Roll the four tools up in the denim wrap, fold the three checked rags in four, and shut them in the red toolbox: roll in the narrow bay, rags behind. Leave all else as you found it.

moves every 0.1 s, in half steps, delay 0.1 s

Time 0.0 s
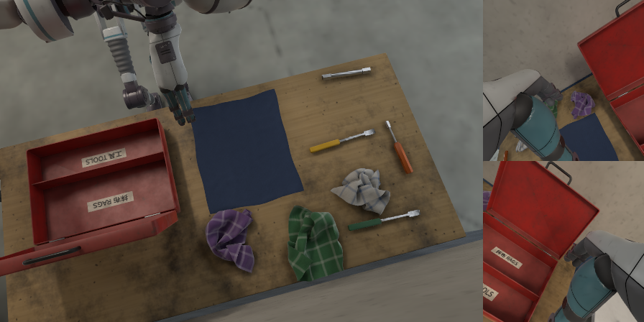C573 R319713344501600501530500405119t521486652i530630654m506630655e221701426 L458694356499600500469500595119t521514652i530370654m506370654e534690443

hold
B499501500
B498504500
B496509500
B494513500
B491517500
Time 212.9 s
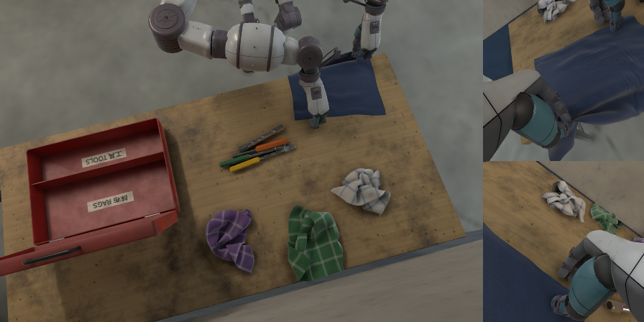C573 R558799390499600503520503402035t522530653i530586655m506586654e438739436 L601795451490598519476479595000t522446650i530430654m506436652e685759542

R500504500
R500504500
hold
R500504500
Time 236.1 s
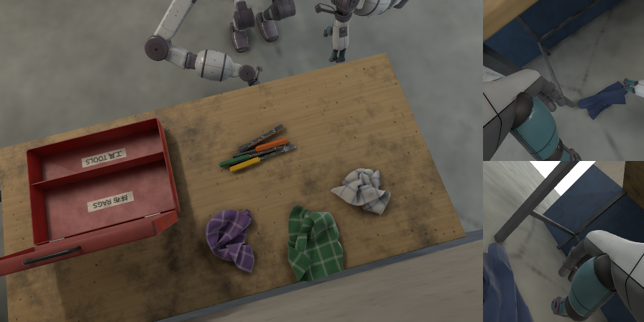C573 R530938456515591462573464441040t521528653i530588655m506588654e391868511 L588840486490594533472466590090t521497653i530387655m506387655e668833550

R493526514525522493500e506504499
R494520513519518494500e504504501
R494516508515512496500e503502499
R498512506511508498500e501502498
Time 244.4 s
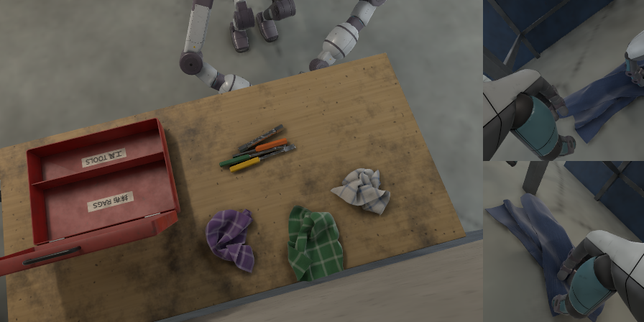C573 R543998451503600497568496426027t521532654i530579655m506579655e428888503 L594974476502600491478509597040t522472653i530412654m506412654e657877587

R506504495i500494499m500494499
R505504496i500494499m500494499
R503504495i500494500m500494500
R505504493
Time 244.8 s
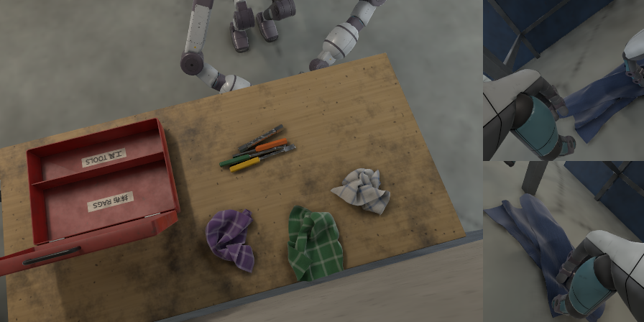C573 R544998450503600497568496426021t521530654i530572654m506572654e429888503 L594974476502600491478509597040t522472653i530412654m506412654e657877587

R505504493i500495500m500495500
R506504495i500494500m500495500
R506504495i500494500m500495500
Ri500494499m500495500
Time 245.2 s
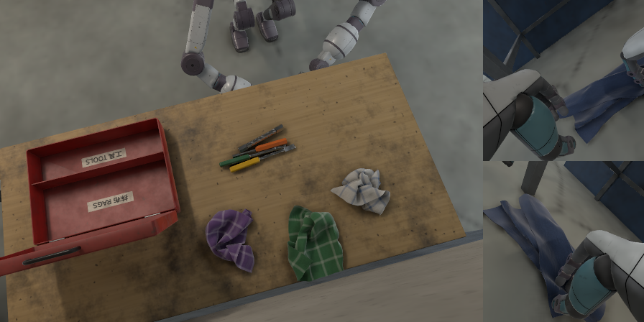C573 R545998450503600497568496426016t521530654i530566655m506565655e430888502 L594974476502600491478509597040t522472653i530412654m506412654e657877587

R502502497t502517497i500493497m500497498
Rt503530492i499486494m501494496
R501504498t504537487i499482491m501491494
Rt503530489m501492496
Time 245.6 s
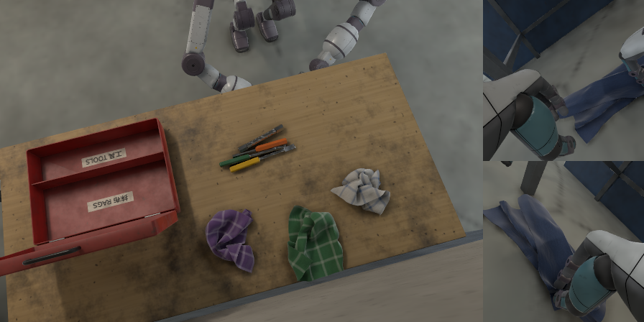C573 R545999449503600497568496426000t521540653i530559653m506560653e431888502 L594974476502600492478509597040t522472653i530412654m506412654e657877587

R501504498
Ri500481492m500492497
Rt504530488
Rt504531488i500480491m500491496
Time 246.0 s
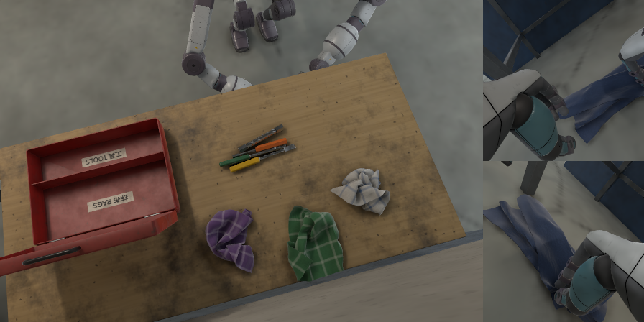C573 R546999449503600497568496426000t521541653i529559654m506558653e431888502 L594974476502600491478509597040t522472653i530412654m506412654e657877587

Rt504532488
hold
R500500500t504533488
R500498500
R500492500
R500480500
R500466500
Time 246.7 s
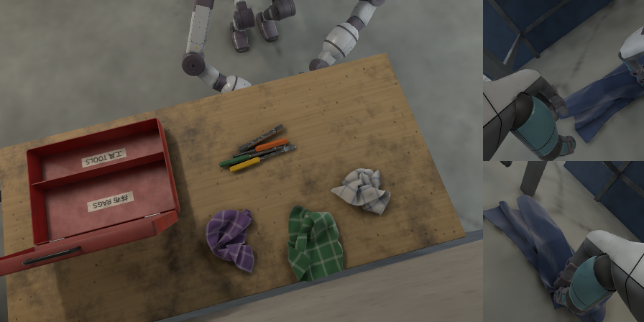C573 R546998449503600497568496427000t521542653i530559654m506557653e430888502 L594974476502600492478509597040t522472653i530412654m506412654e657877587

R501456503500502500500
R502448508500504500500
R501448513500506500500e478486497
R501448516500506500500e480488498
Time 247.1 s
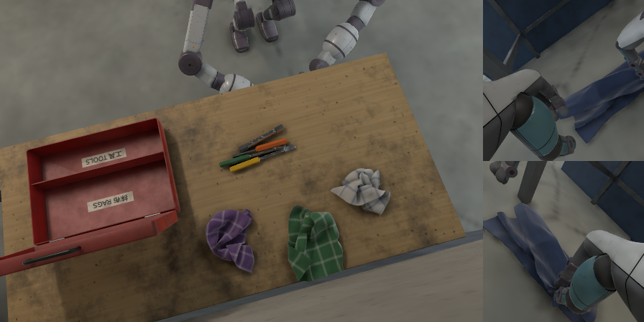C573 R546990449503600497567496426000t521542653i530559654m506557653e426886501 L594974476502600492478509597040t522472653i530412654m506412654e657877587

R505448518500508500500e483492500
R502450521500510500500e482496505
R502450521500510500500
R501450523500510500500
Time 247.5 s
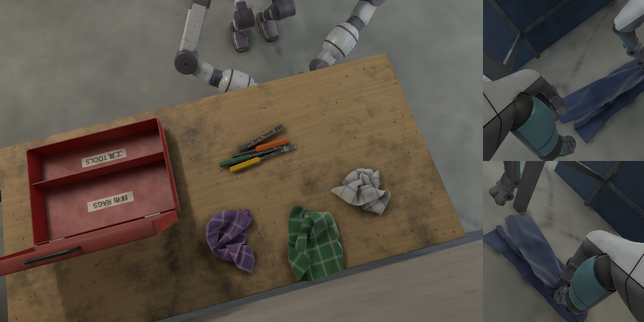C573 R546979453503600496562495422000t521542653i530559654m506557653e422884502 L594974476502600492478509597040t522472653i530412654m506412654e657877587

R502450521500510500500
R502452521501508503500
R502456518501508503500e492494497
R503460517500508500500e495494497
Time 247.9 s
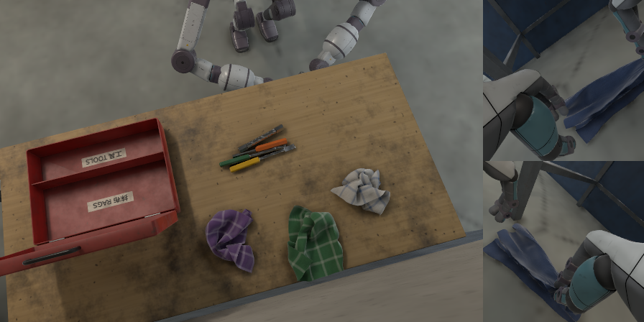C573 R546968458502600496557496418000t521542653i530559654m506557653e419883503 L594974476502600492478509597040t522472653i530412654m506412654e657877587

R501470513500506500500
R500482510
R501492503
hold
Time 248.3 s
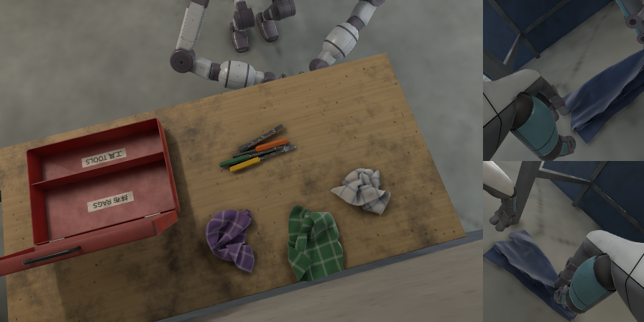C573 R546962460502600496554495416000t521542653i530559654m506557653e418883503 L594974476502600492478509597040t522472653i530412654m506412654e657877587

hold
hold
hold
hold
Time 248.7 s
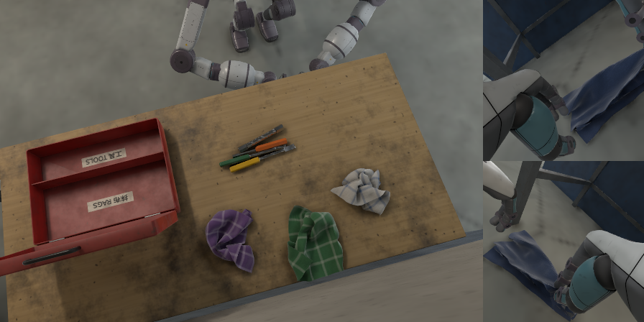C573 R546962460502600496554496416000t521542653i530559654m506557653e418883503 L594974476502600492478509597040t522472653i530412654m506412654e657877587

hold
hold
hold
hold
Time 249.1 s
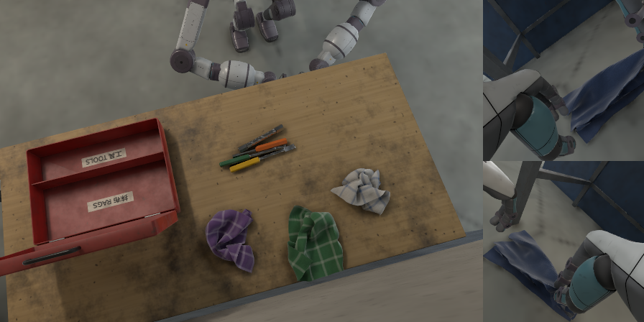C573 R546962460502600496554496416000t521542653i530559654m506557653e418883503 L594974476502600492478509597040t522472653i530412654m506412654e657877587

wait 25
L502504494500502500500t500499500i500502500m500502500
L502506487503506499500t500498500i500501500m500501500
L504512476503510499500t500492499i500505499m500502499
L506518467503512499500t500501500i500499500m501500500
L508528460504516501500t500496500i500503500m500502500
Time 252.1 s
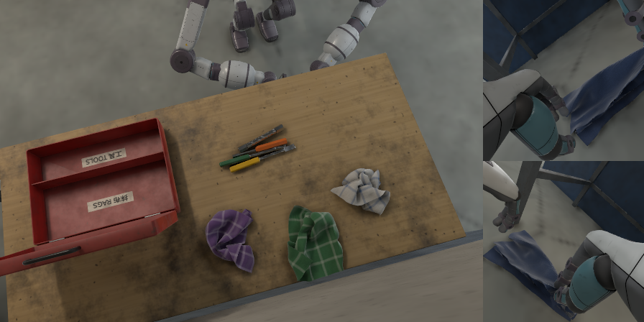C573 R546962460502600496554496416000t521542653i530559654m506557653e418883503 L594975473502600493482508598036t522470653i530414654m506413654e656877585

L509528452504520501500t500503501i500499501m500500501
L510530451504520501500t500498500i500501500e495488448
L510530451504518501500t500502500i500499500e493486444
L507532454503516502500i500499500
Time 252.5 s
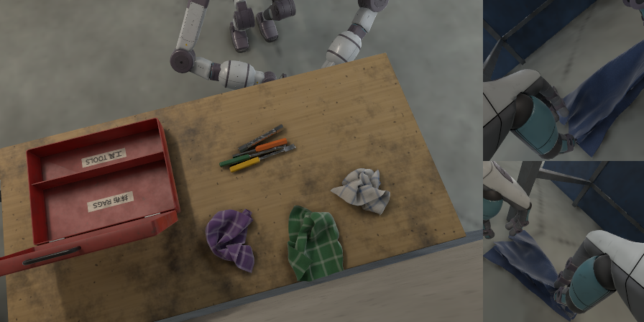C573 R546962460502600496554496416000t521542653i530559654m506557653e418883503 L596981465501600496494504600034t522469653i530415655m506414655e655876576

L507536461502514501500
L505538472
L504536481500504500500
L501528488
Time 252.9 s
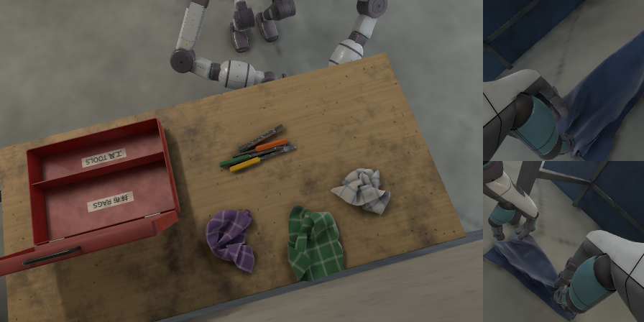C573 R546962460502600496554496416000t521542653i530559654m506557653e418883503 L598988456500600497504503600036t522470653i530414655m506414655e652875567

L500518493
L499508497500500500500
hold
L500500500
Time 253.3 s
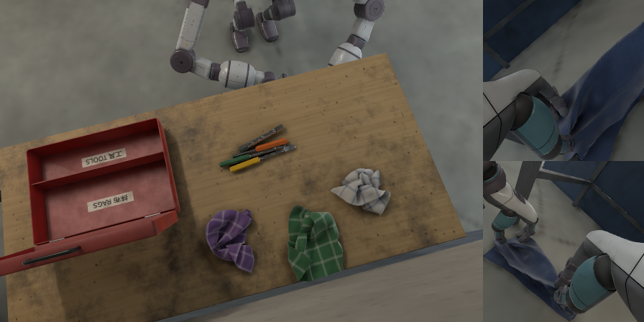C573 R546962460502600496554496416000t521542653i530559654m506557653e418883503 L598993455500600498505502600036t522470653i530414655m506414655e649877565

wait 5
L500502500
L500504500
L499508502
L499512502
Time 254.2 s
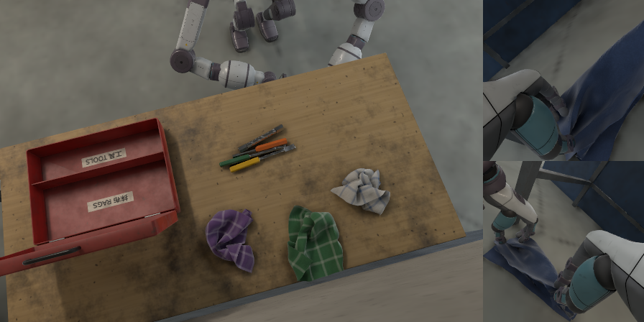C573 R546962460502600496554496416000t521542653i530559654m506557653e418883503 L598993455500600498505502600036t522470653i530414655m506414655e649877565

L501514503
L501512503
L502512504
L502512501
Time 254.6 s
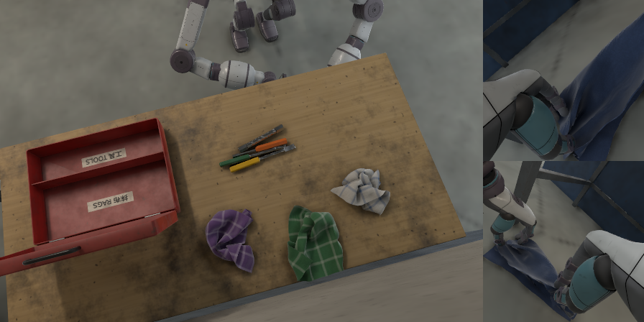C573 R546962460502600496554496416000t521542653i530559654m506557653e418883503 L598996455500600498505502600036t522470653i530414655m506414655e647879565

L502512501
L499512502
L499512502e496500495
L500510500e497500493
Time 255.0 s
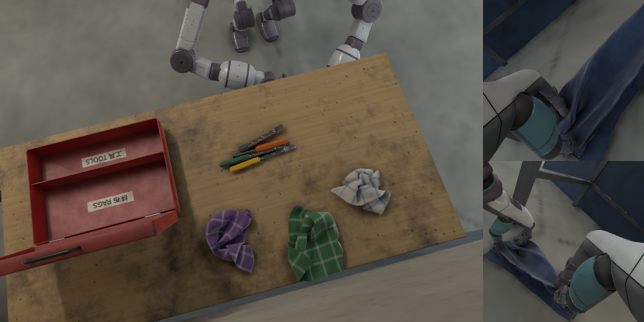C573 R546962460502600496554496416000t521542653i530559654m506557653e418883503 L598998456500600498505502600036t522470653i530414655m506414655e647880565

L502506501
L501506503
hold
Lt499501501
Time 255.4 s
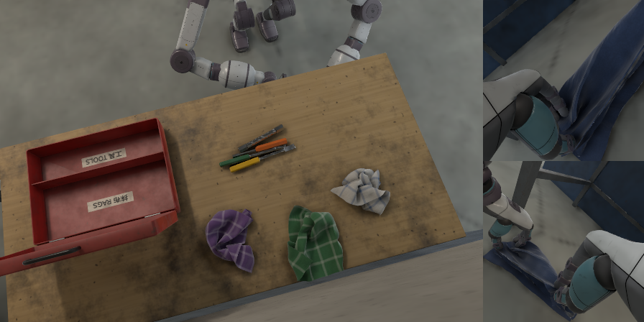C573 R546962460502600496554496416000t521542653i530559654m506557653e418883503 L598999456500600498505502600035t522470653i530414655m506414655e646880565

L500500500
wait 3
Lt499502500
hold
hold
L500504500
hold
L500504500
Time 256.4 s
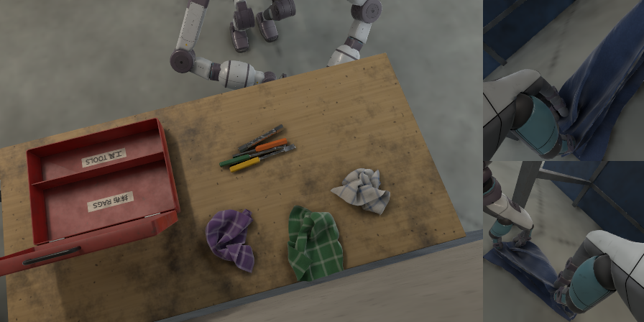C573 R546962460502600496554496416000t521542653i530559654m506557653e418883503 L598999456500600498505502600036t522470653i530414655m506414655e646880565

hold
L500506500
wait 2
Lt499500500i500501500m500501500
Lt500496500i500504500m500505500
L500504500t500495500i500505500
L499504497t500495500i500505500m500506500
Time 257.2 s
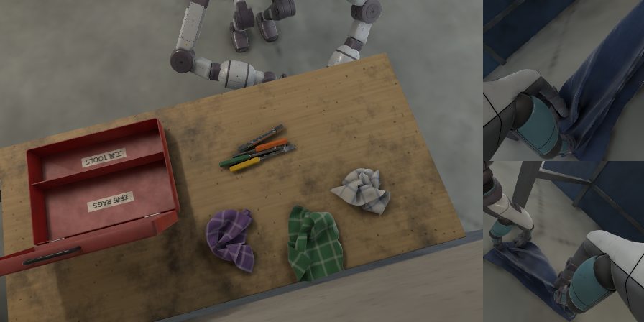C573 R546962460502600496554496416000t521542653i530559654m506557653e418883503 L598999455500600498505502600035t521470653i530415655m506415655e646880564

L501506496t500495500i500505500m500506500
L501504496t500495500i500505500m500506500
L501504496t500495500i500505500m500506500
Lt499494500i500505500m500506500
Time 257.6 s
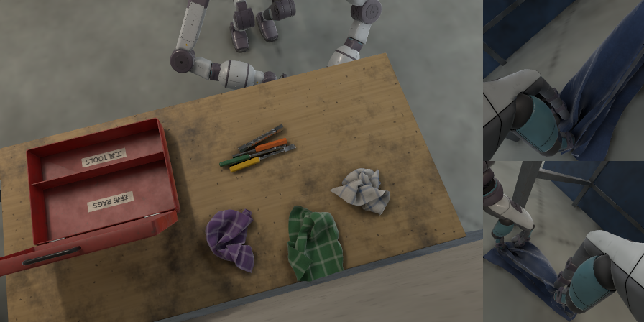C573 R546962460502600496554496416000t521542653i530559654m506557653e418883503 L598999455500600498505502600023t522465654i530422655m506422655e646880564

L499506497t499494500i500505500m500506500
L499506497t500493500i500505500m500506500
L501504496t500493499i500506500m500506499
L501506496t500498499i500506500m500506499
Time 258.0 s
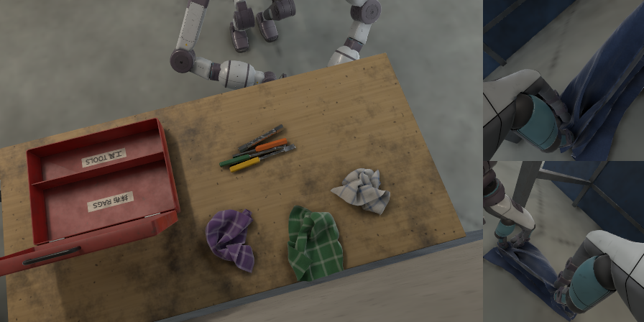C573 R546962460502600496554496416000t521542653i530559654m506557653e418883503 L598999454500600498505502600012t521461654i530427655m506429655e645880563

L501506496i500506499m500506499
Li500507500m500506500
L501504498i500506500m500506500
L501506498i500506499m500503499
